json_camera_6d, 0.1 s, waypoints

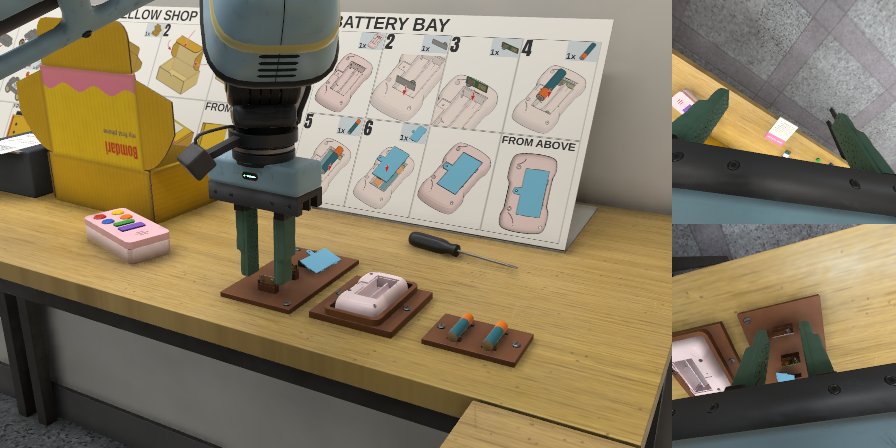R -74 46 782, -1 94 34, -86 -18 47, 32. L -507 -165 683, 1 94 34, -100 -2 10, 110. Camera 1145, -1 -94 -34
{"right": {"position": [-0.074, 0.046, 0.782], "rotation": [-0.505, 0.287, -0.814, -0.863, -0.182, 0.472], "gripper": 0.032}, "left": {"position": [-0.507, -0.165, 0.683], "rotation": [-0.098, 0.342, -0.935, -0.995, -0.021, 0.096], "gripper": 0.110}}

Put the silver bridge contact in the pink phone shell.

{"right": {"position": [-0.075, 0.046, 0.781], "rotation": [-0.504, 0.293, -0.812, -0.864, -0.177, 0.472], "gripper": 0.000}, "left": {"position": [-0.507, -0.165, 0.683], "rotation": [-0.098, 0.342, -0.935, -0.995, -0.021, 0.096], "gripper": 0.110}}
